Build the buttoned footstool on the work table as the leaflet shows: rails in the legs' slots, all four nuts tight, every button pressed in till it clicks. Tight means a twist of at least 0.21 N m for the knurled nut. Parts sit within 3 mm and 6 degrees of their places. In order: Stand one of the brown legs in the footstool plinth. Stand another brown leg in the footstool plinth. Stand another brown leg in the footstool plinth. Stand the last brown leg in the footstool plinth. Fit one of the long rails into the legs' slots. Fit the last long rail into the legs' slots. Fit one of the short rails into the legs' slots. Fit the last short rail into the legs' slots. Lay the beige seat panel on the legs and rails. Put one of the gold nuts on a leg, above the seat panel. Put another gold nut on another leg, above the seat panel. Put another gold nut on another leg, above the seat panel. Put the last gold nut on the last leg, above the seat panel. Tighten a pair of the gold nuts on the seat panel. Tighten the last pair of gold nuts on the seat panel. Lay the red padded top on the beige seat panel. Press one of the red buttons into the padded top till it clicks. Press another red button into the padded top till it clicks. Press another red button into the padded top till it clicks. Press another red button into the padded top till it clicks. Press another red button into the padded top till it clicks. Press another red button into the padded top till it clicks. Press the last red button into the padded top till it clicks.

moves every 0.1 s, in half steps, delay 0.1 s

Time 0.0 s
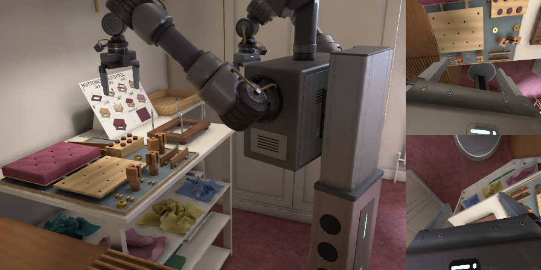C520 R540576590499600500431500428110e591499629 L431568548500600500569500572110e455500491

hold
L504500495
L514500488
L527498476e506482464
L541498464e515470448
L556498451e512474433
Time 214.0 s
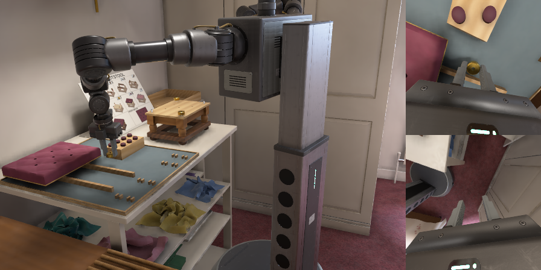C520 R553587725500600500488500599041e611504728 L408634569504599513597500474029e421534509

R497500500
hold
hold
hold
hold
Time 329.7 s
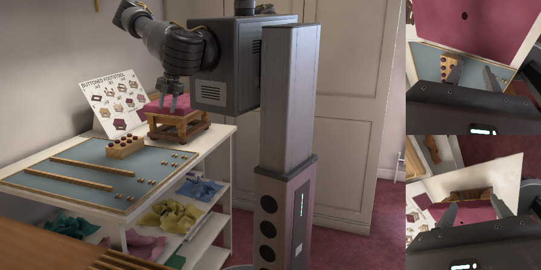C520 R502600689481598509589521459075e573513686 L456604619479597510587523456034e436507571

R571440462492492481500e534460489 L430496464497498492500
R579452459491490480500e535460487 L422512459496498491500
R576466461491490480500e530460486 L418528457495500489500
R564476469493492483500e521468488 L416534457495500489500
R545484478495494486500 L414538455496498491500
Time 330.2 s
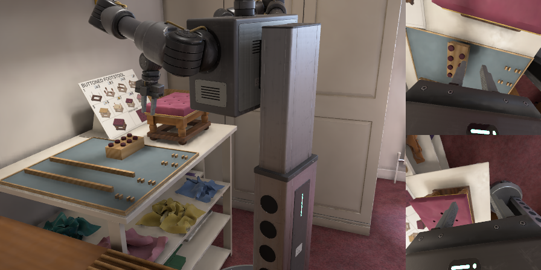C520 R521588679496600502594505465075e582504683 L436607608487599506589514456033e419510557

R528490485496496491500 L416536457496498491500
R514496492 L416536457494498492500
L417536458494498492500
L421540460496500491500
L427540463497500492500e473526465
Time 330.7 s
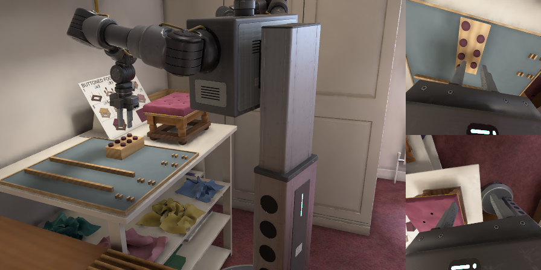C520 R525587678500600500594500467075e583503682 L414617597496600502590505457033e407518544

L441536468498498494500e480518472
R502500499 L457528477499498496500
R502500499 L471520484499500498500
L483514490499500498500
L493508497
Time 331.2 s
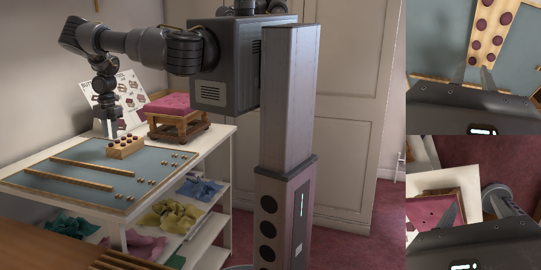C520 R525587677500600500594500467075e583503682 L404624592499600500590501457033e403521539

hold
hold
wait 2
L501512502
L501526504
L501532502
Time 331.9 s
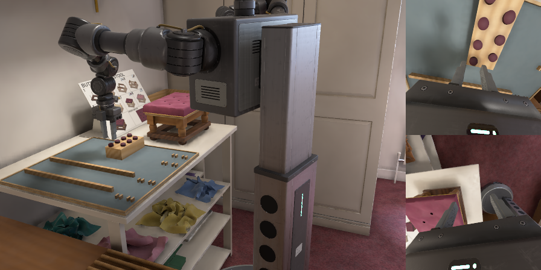C520 R525587677500600500594500467075e583503682 L403626592500600500591500457033e403523539

L500528500
L500518500
L500508500498500501479
L502502499
L502502499
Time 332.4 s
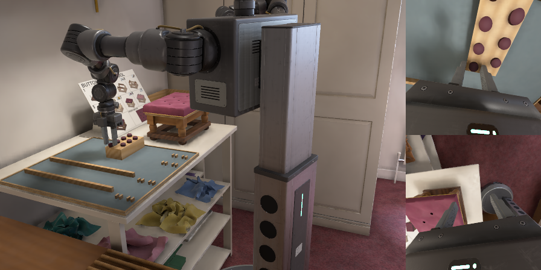C520 R525587677500600500594500467075e583503682 L403632592500600500591500458033e404527541

hold
R500500500
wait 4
L500486500
L500466500
L500444500
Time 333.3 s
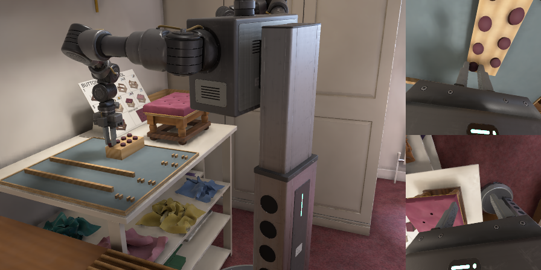C520 R525587678500600500594500467075e583503682 L403630592499600500591500458021e404525540

L500428500
L500412500e501436484
L499406498e506428484
L502404499
L502404499
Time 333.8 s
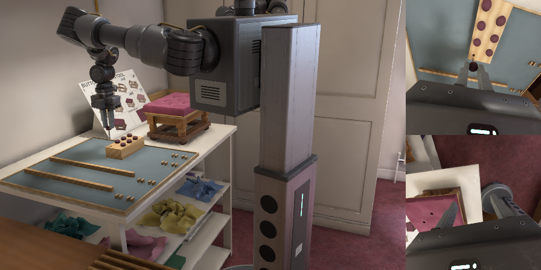C520 R525587677500600500594500467075e583503682 L403609592499600500591501458021e404509536

L500408500
L500416500
L500434500
L500456500
L500480500
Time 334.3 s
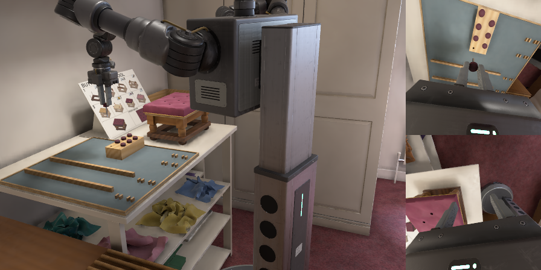C520 R525587677500600500594500467075e583503682 L403588592499600500591500458021e407498533

L500494500
hold
hold
L499500498 B500500499
B500500492
B500500479
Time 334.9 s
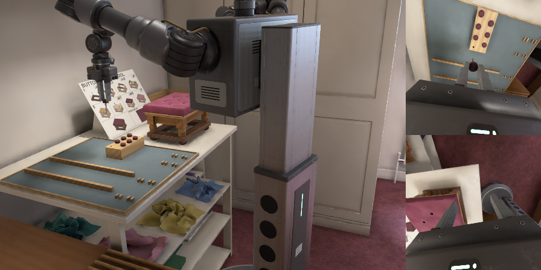C520 R525587678500600500594500467075e583503682 L403586592500600500591500457021e407497533

L502500503 B500500464
B500500451
B500500440
R506500501 L504498502500502500500 B500500433
B500500427
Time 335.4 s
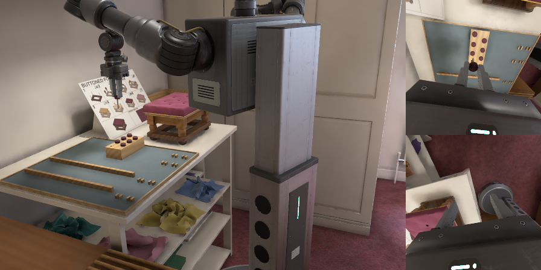C520 R549587678500600500587500452075e612503671 L415586615500600500582500443021e410497560

B500500426
B500500427
B500500431
B500500439
B500500450
